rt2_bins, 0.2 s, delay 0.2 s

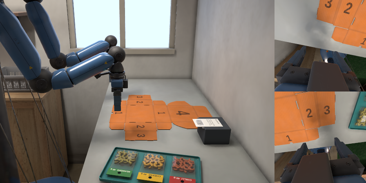R 504 -93 139, 0 0 -100, 0 -100 0, 94. L 456 350 132, 0 0 -100, 0 -100 0, 94. Base. Camera 544 -1144 568, 4 94 -33, 100 -4 0

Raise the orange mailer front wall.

0 128 128 128 128 128 128 0 128 128 128 128 128 128 0 150 149 126
